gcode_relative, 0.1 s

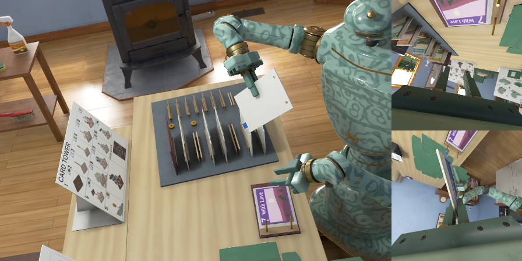R 509 -108 422, 21 74 -63, -94 -2 -34, 6. L 590 38 215, 29 -78 -56, 90 41 -10, 33. Base. Camera 1203 674 1257, -37 -64 -67, -77 62 -16

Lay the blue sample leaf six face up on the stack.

T1 G91 G1 X0.0 Y0.0 Z0.0 A0.0 B0.0 C0.0 S0.1
T2 G91 G1 X-4.3 Y-3.0 Z10.4 A-4.3 B-3.5 C-1.9 S35.8
